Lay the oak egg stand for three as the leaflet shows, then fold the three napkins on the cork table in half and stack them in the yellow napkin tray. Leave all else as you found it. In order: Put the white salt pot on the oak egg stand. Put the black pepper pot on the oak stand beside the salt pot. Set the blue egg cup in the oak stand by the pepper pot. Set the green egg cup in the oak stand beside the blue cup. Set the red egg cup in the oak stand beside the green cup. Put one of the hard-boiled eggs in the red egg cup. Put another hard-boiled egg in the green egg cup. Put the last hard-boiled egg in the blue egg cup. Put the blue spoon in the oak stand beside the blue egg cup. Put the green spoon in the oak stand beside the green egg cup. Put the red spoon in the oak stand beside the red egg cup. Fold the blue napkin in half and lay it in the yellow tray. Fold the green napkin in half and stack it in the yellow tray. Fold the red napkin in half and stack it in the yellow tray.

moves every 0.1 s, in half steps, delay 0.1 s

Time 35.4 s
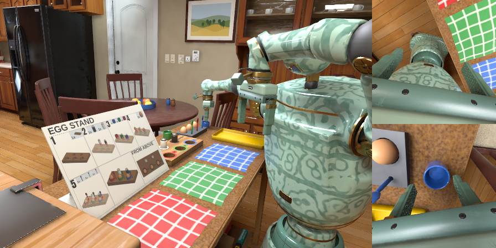C516 R536600640500600499515501599068e573536578 L553546420500600500463500593110e581489353

R497522505502498501497
R500522504
R501522503
R500518500
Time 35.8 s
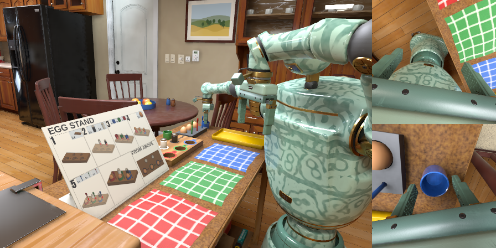C516 R536605640499600500514500599065e571538578 L553546420500600500463500593110e581489353

R500512500
R501506498
R500502500
hold
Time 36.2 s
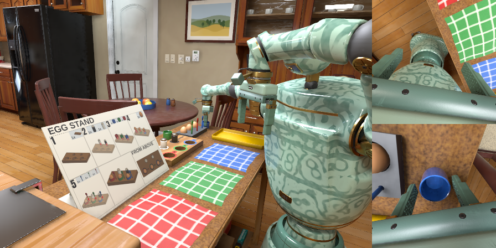C516 R536607640499600500514500599065e571540578 L553546420500600500463500593110e581489353

hold
R501500498500500500497
R503498499500500500497
R502498501500500500497
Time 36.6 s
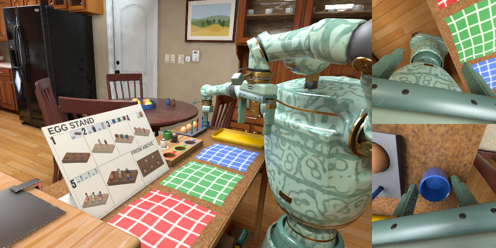C516 R536608640499600500514500599062e571540578 L553546420500600500463500593110e581489353

hold
R500500500500500500497
hold
R501498498500500500497
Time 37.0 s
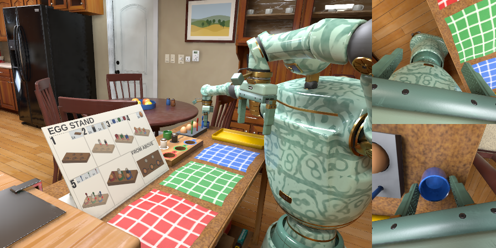C516 R536607641499600500514500599056e570540578 L553546420500600500463500593110e581489353

hold
R500500500500500500497
hold
R500500500500500500497
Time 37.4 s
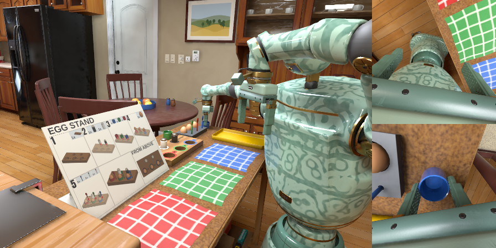C516 R536607640499600500514500599050e571540578 L553546420500600500463500593110e581489353

hold
R500500500502500501497
R500500500502500501497
R500500500500500500497
R500500500500500500497
